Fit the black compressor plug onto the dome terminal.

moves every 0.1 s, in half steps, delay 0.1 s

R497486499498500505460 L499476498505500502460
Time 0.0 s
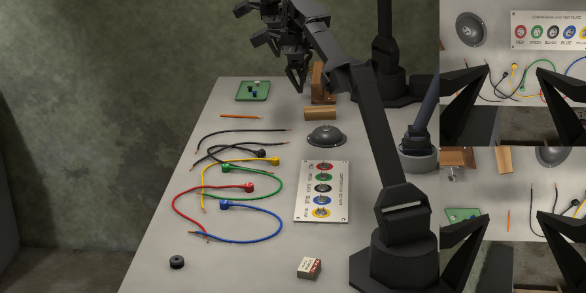C526 R534667736502600501484501401066 L541668667501600498482498402066

R497486499498500505460 L492476497509496500460
R497486499498500505460 L478476495513490500460
R500486500497500503468 L457482493518480496467
L432484491522470494500
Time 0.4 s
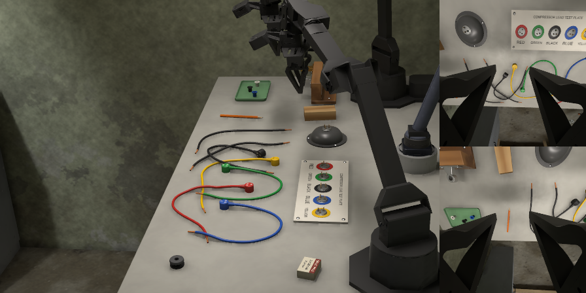C526 R534667736502600501484501401036 L540670668502600499485500401037

R496490491497502503500 L414492491525462493500
R489496476497506503500 L407502494524458491500
R477508451495514503500 L406512497524458491500
R469522422494522501500 L407526499522458490500
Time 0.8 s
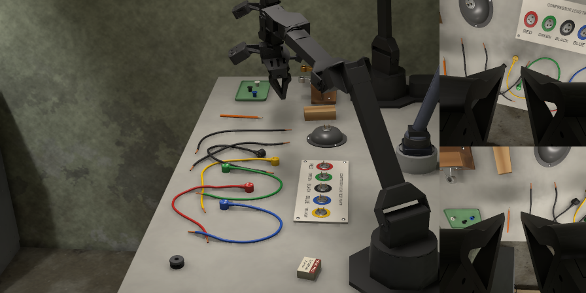C526 R533668735502600501481501402022 L528675667506600508504508400022

R460534398491530500500 L406530497521458488500
R454542380490536498500 L404528498521458488500
R451546373489538496500 L403530496521458488500
R449546369489540496500 L405532495521458488500
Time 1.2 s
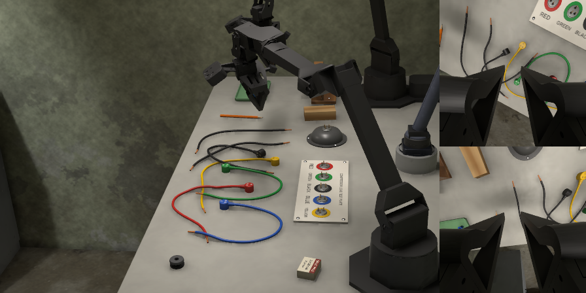C526 R527676720505600497464499407022 L513681667509598519527516405022

R449546369489540494500 L405528499524458489500
R450546371489542494500 L405520504524458491500
R452544377489540494500 L403518505524458491500
R455542387489536496500 L403518505524458489500
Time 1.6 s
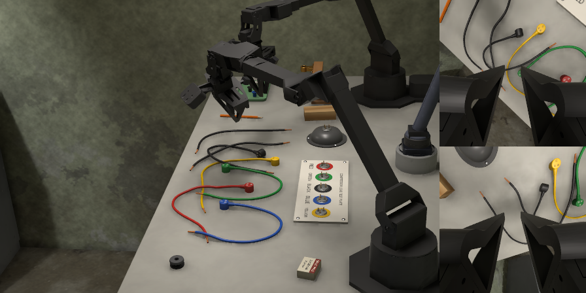C526 R519688699509599491440498420022 L497689666510594533552524418022

R460542398490532498500 L401518504524458491500
R465544410491528500500 L398516503524456491500
R477550431491520500500 L399518505525458493500
R492558453494512501500 L405522508523460494500
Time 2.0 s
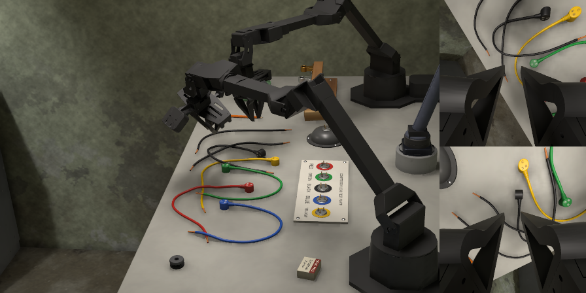C526 R514698685511599487427499431022 L482696666507589544571527435022

R498552472496504502500 L422526516522468494500
R501538484 L443530524516476497500
R503524492 L469526528
L489514529510496502500
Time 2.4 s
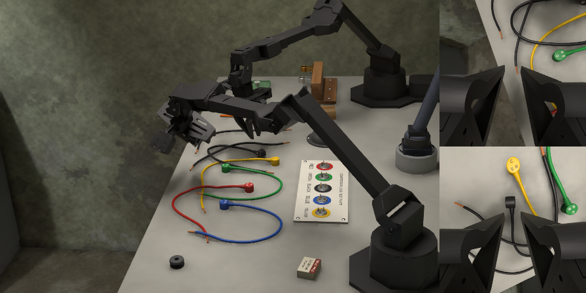C526 R514707682511598486426498433022 L472705668504586551581527448022

L499498527
hold
hold
hold
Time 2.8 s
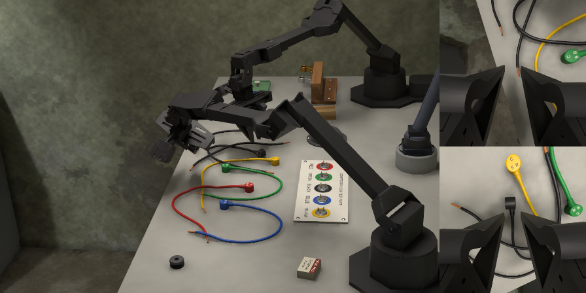C526 R514708682511598486426498433022 L472709669504586551582527449022

hold
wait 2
R495480503496500506500 L497474517505502506495
R487480510496504511500 L496478524504502505500
R484498514498504510500 L500494529503500503500
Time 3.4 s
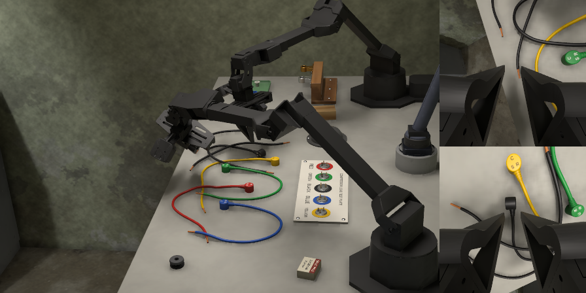C526 R514710683511598486426499433022 L472709670504586552581527449017

R485510511500504509500 L505506531501500502500
R491514504499502507500 L507510530501500502500
R498518496 L508506527
R503516492499498503500 L503496525
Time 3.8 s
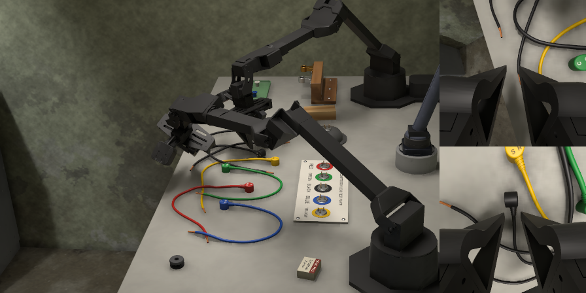C526 R513715684508599487425498434022 L473714673505587550582525448017

R505512491 L501500522503500503500
R505504491 L500500520
L498488519
R499492494497498503500 L499476516507500506500
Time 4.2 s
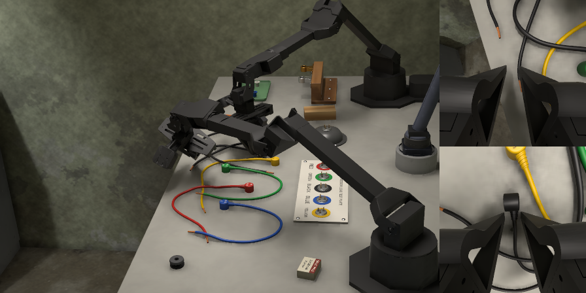C526 R513718684509599487425498434022 L473718675505587550582525448017

hold
hold
hold
R499486494
